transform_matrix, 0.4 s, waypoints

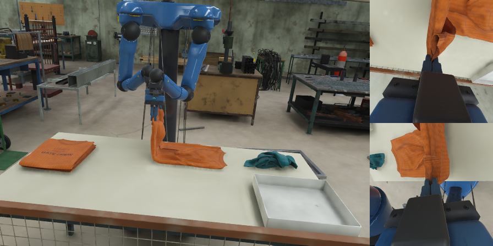R 279 5 250, 26 36 -90, 4 -93 -36, 6. L 487 11 253, 25 0 -97, 0 100 0, 7. Base. Camera 1822 242 736, -94 -5 -35, -7 100 6
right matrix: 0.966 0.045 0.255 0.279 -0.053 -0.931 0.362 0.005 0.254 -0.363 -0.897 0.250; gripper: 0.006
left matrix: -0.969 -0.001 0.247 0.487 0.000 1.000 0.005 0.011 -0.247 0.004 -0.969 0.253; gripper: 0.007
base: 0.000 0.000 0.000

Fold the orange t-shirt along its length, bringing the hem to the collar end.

right matrix: 0.966 0.045 0.255 0.279 -0.052 -0.930 0.364 0.004 0.254 -0.364 -0.896 0.251; gripper: 0.004
left matrix: -0.969 -0.001 0.249 0.488 0.000 1.000 0.003 0.011 -0.249 0.003 -0.969 0.254; gripper: 0.005
